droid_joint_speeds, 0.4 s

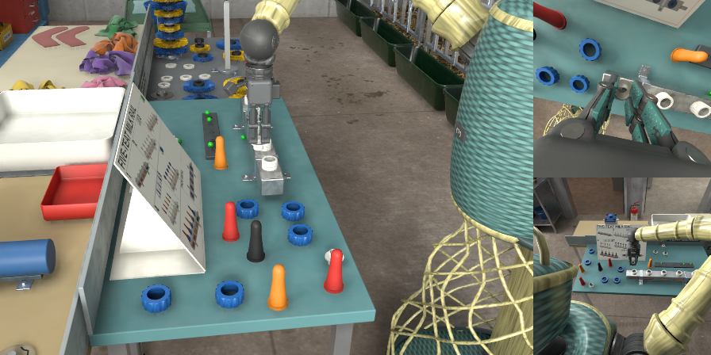R joints 131 34 45 118 -66 -60 58, 641 -124 164, 0 0 -100, 9 -100 -1, 22. Torso joints 619. Base. Camera 639 1053 717, -1 -87 -50, -100 1 2

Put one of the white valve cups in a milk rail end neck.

[-0.04, 0.03, -0.05, 0.01, -0.06, 0.07, -0.08, 0.86, 0.001, 0.000, 0.000, 0.000]
